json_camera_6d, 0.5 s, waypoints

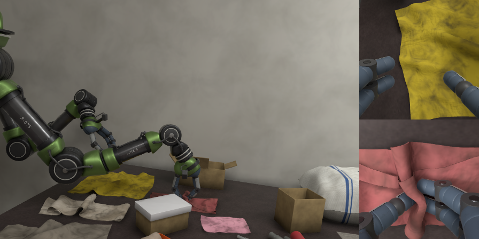R 16 279 1048, -9 98 15, -99 -10 4, 0, tips 0 -10 144, 12 6 145, -12 6 146. L -302 121 1244, 55 83 10, -25 28 -92, 54, tips 0 36 146, 12 -35 147, -12 -35 147. Camera 444, 8 -99 -14
{"right": {"position": [0.016, 0.279, 1.048], "rotation": [-0.050, 0.144, -0.988, -0.994, -0.100, 0.036], "gripper": 0.000, "thumb": [0.000, -0.010, 0.144], "index": [0.012, 0.006, 0.145], "middle": [-0.012, 0.006, 0.146]}, "left": {"position": [-0.302, 0.121, 1.244], "rotation": [0.798, -0.479, -0.367, -0.255, 0.284, -0.925], "gripper": 0.054, "thumb": [0.000, 0.036, 0.146], "index": [0.012, -0.035, 0.147], "middle": [-0.012, -0.035, 0.147]}}

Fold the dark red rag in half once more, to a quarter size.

{"right": {"position": [0.036, 0.204, 1.045], "rotation": [-0.076, 0.147, -0.986, -0.997, -0.019, 0.075], "gripper": 0.000, "thumb": [0.000, -0.010, 0.145], "index": [0.012, 0.007, 0.147], "middle": [-0.012, 0.005, 0.146]}, "left": {"position": [-0.302, 0.121, 1.244], "rotation": [0.798, -0.479, -0.367, -0.255, 0.284, -0.924], "gripper": 0.055, "thumb": [0.000, 0.036, 0.146], "index": [0.012, -0.036, 0.147], "middle": [-0.012, -0.036, 0.147]}}
